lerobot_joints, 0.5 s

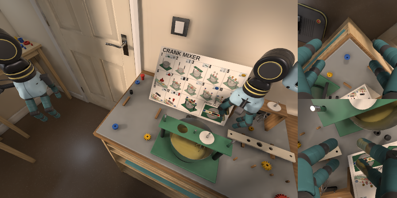R joints 90 74 -90 118 94 -91 -2, 399 -293 1072, -6 4 -100, 69 72 -2, 27, tips 18 -22 131, 19 21 131, -19 21 131, -19 -21 131. L joints 102 77 -95 115 96 -96 -121, 415 329 1123, 0 0 -100, 94 34 0, 73, tips 19 45 131, 19 -45 131, -19 -45 131, -19 44 131. Torso joints 805. Base. Head 0 50. Camera 130 0 1501, 64 0 -77, 0 -100 0
{"right_j1.pos": 90.1, "right_j2.pos": 74.4, "right_j3.pos": -90.2, "right_j4.pos": 118.5, "right_j5.pos": 93.7, "right_j6.pos": -90.8, "right_j7.pos": -2.0, "right_grip.pos": 24, "right_thumb_x.pos": 18.4, "right_thumb_y.pos": -21.5, "right_thumb_z.pos": 131.4, "right_index_x.pos": 18.6, "right_index_y.pos": 21.3, "right_index_z.pos": 130.8, "right_middle_x.pos": -18.6, "right_middle_y.pos": 21.3, "right_middle_z.pos": 130.8, "right_ring_x.pos": -18.6, "right_ring_y.pos": -21.3, "right_ring_z.pos": 131.1, "left_j1.pos": 102.5, "left_j2.pos": 76.7, "left_j3.pos": -94.5, "left_j4.pos": 115.3, "left_j5.pos": 95.7, "left_j6.pos": -95.6, "left_j7.pos": -121.4, "left_grip.pos": 65, "left_thumb_x.pos": 18.6, "left_thumb_y.pos": 44.6, "left_thumb_z.pos": 130.8, "left_index_x.pos": 18.6, "left_index_y.pos": -44.7, "left_index_z.pos": 131.1, "left_middle_x.pos": -18.6, "left_middle_y.pos": -44.7, "left_middle_z.pos": 131.2, "left_ring_x.pos": -18.6, "left_ring_y.pos": 44.4, "left_ring_z.pos": 131.0, "t1.pos": 805.0, "forward.pos": 0.0, "left.pos": 0.0, "turn_left.pos": 0.0, "pan.pos": 0.1, "tilt.pos": 50.0}

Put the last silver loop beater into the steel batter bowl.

{"right_j1.pos": 88.6, "right_j2.pos": 79.1, "right_j3.pos": -88.9, "right_j4.pos": 105.2, "right_j5.pos": 92.1, "right_j6.pos": -90.6, "right_j7.pos": 3.0, "right_grip.pos": 24, "right_thumb_x.pos": 18.4, "right_thumb_y.pos": -21.2, "right_thumb_z.pos": 130.5, "right_index_x.pos": 18.6, "right_index_y.pos": 21.7, "right_index_z.pos": 130.9, "right_middle_x.pos": -18.6, "right_middle_y.pos": 21.8, "right_middle_z.pos": 130.6, "right_ring_x.pos": -18.6, "right_ring_y.pos": -21.8, "right_ring_z.pos": 130.8, "left_j1.pos": 102.5, "left_j2.pos": 76.6, "left_j3.pos": -94.5, "left_j4.pos": 115.3, "left_j5.pos": 95.7, "left_j6.pos": -95.6, "left_j7.pos": -121.4, "left_grip.pos": 66, "left_thumb_x.pos": 18.6, "left_thumb_y.pos": 45.2, "left_thumb_z.pos": 130.7, "left_index_x.pos": 18.6, "left_index_y.pos": -45.6, "left_index_z.pos": 131.0, "left_middle_x.pos": -18.6, "left_middle_y.pos": -45.6, "left_middle_z.pos": 131.1, "left_ring_x.pos": -18.6, "left_ring_y.pos": 45.2, "left_ring_z.pos": 130.9, "t1.pos": 805.1, "forward.pos": 0.1, "left.pos": 0.0, "turn_left.pos": 0.0, "pan.pos": 0.2, "tilt.pos": 50.0}
